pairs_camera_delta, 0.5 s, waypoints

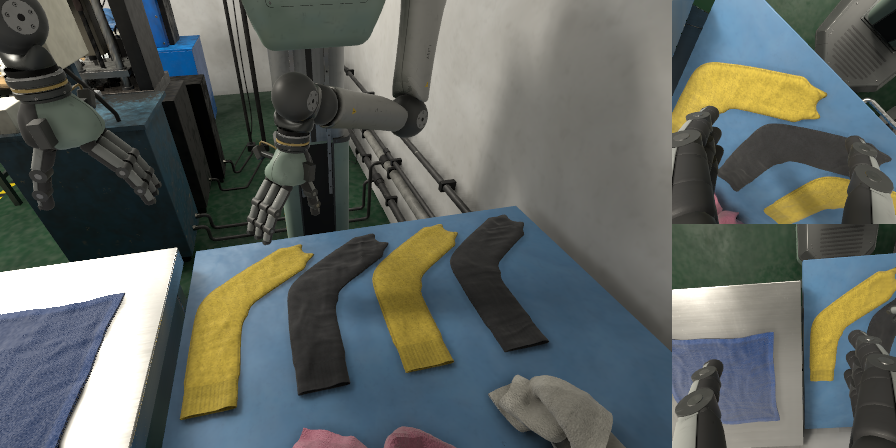R -360 -46 523, 2 78 62, 98 -15 15, 126, tips 0 -75 145, 23 74 147, 0 74 147, -23 74 147. L -93 -9 686, -11 86 49, 65 -31 69, 126, tips 0 76 145, 23 -74 147, 0 -74 147, -23 -74 147. Base. Camera 1378, -2 -78 -62

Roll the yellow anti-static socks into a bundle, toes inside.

R: position x=+0 y=+1 z=+0 rotation rx=+0.0 ry=+0.0 rz=+0.0 | L: position x=-8 y=-9 z=+13 rotation rx=-0.1 ry=+3.9 rz=+3.8 | base forward=+0 left=+0 turn_left=+0.0
